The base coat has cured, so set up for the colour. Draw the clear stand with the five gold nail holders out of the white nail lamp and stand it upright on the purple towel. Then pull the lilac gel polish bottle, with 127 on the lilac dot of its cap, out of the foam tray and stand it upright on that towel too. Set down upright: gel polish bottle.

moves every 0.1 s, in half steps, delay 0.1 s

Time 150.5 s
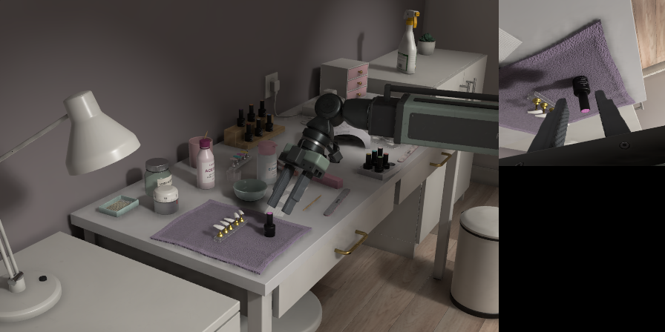C522 R518662582451576458565500424038e571611599

R531470528487500514500
R520478518491500509500
R509488509496500505500
hold
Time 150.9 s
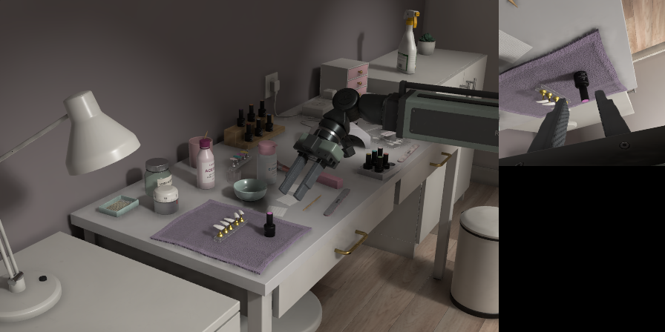C522 R524656588444568452565500424038e582611607

hold
hold
hold
hold
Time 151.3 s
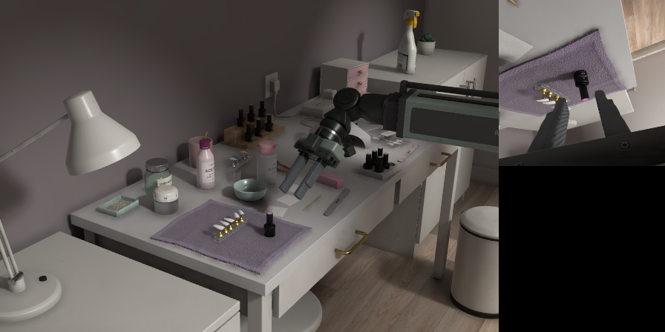C522 R524656588444567452565500424038e583611607

hold
hold
hold
hold
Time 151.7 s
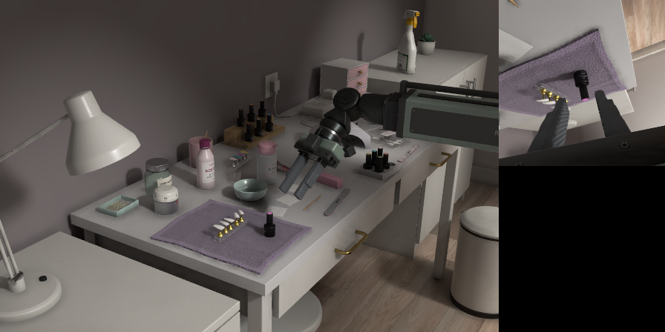C522 R524656588444567452565500424038e583611607

done
